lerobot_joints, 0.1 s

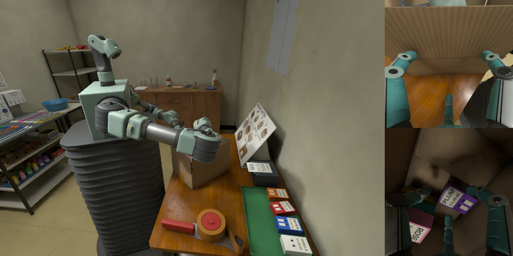R joints 77 35 -97 112 -135 96 -61, 432 -138 54, 0 0 -100, 35 -94 0, 79, tips 0 -48 146, 41 23 147, -41 23 147. L joints 33 43 -62 129 -142 50 -74, 382 3 101, 26 -81 -53, -74 -52 43, 135, tips 0 75 147, 66 -38 146, -65 -38 147. Torso joints 349. Base. Camera 182 -881 662, 23 87 -44, 96 -27 -3
{"right_j1.pos": 76.6, "right_j2.pos": 34.8, "right_j3.pos": -97.1, "right_j4.pos": 111.9, "right_j5.pos": -135.4, "right_j6.pos": 96.4, "right_j7.pos": -60.5, "right_grip.pos": 56, "right_thumb_x.pos": 0.0, "right_thumb_y.pos": -47.9, "right_thumb_z.pos": 146.4, "right_index_x.pos": 41.4, "right_index_y.pos": 23.0, "right_index_z.pos": 146.8, "right_middle_x.pos": -41.1, "right_middle_y.pos": 23.1, "right_middle_z.pos": 146.8, "left_j1.pos": 33.2, "left_j2.pos": 43.4, "left_j3.pos": -61.8, "left_j4.pos": 129.2, "left_j5.pos": -142.2, "left_j6.pos": 50.0, "left_j7.pos": -74.1, "left_grip.pos": 95, "left_thumb_x.pos": 0.0, "left_thumb_y.pos": 75.4, "left_thumb_z.pos": 146.8, "left_index_x.pos": 65.6, "left_index_y.pos": -37.7, "left_index_z.pos": 146.5, "left_middle_x.pos": -65.1, "left_middle_y.pos": -37.7, "left_middle_z.pos": 146.6, "t1.pos": 348.8, "forward.pos": 0.0, "left.pos": 0.0, "turn_left.pos": 0.0}

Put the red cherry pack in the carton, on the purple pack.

{"right_j1.pos": 84.1, "right_j2.pos": 35.0, "right_j3.pos": -94.5, "right_j4.pos": 115.8, "right_j5.pos": -129.9, "right_j6.pos": 102.4, "right_j7.pos": -60.9, "right_grip.pos": 56, "right_thumb_x.pos": 0.0, "right_thumb_y.pos": -47.5, "right_thumb_z.pos": 146.4, "right_index_x.pos": 41.9, "right_index_y.pos": 23.3, "right_index_z.pos": 146.8, "right_middle_x.pos": -41.3, "right_middle_y.pos": 22.9, "right_middle_z.pos": 146.7, "left_j1.pos": 33.2, "left_j2.pos": 43.4, "left_j3.pos": -61.8, "left_j4.pos": 129.2, "left_j5.pos": -142.2, "left_j6.pos": 50.0, "left_j7.pos": -74.1, "left_grip.pos": 95, "left_thumb_x.pos": 0.0, "left_thumb_y.pos": 75.5, "left_thumb_z.pos": 146.8, "left_index_x.pos": 66.0, "left_index_y.pos": -38.4, "left_index_z.pos": 146.8, "left_middle_x.pos": -65.4, "left_middle_y.pos": -38.0, "left_middle_z.pos": 146.4, "t1.pos": 348.9, "forward.pos": 0.1, "left.pos": 0.0, "turn_left.pos": 0.0}
